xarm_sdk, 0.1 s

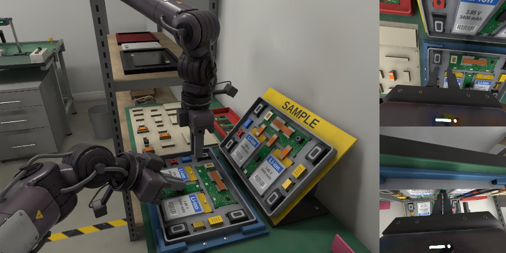R 452 56 23, 77 25 -59, -30 95 1, 2. L 522 146 43, 1 0 -100, 0 -100 0, 21. Base. Camera 358 -368 399, 24 85 -47, 96 -28 0
right.set_servo_cartesian([452.2, 56.1, 23.4, 178.8, 53.8, -163.5])
right.set_gripper_position(19)
left.set_servo_cartesian([522.3, 146.3, 43.0, -180.0, -0.3, 0.2])
left.set_gripper_position(161)
base.move(0.0, 0.0, 0.0)

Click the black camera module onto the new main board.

right.set_servo_cartesian([450.8, 54.1, 10.0, 179.7, 52.1, -162.7])
right.set_gripper_position(48)
left.set_servo_cartesian([493.1, 183.3, 44.3, -180.1, -0.1, 0.1])
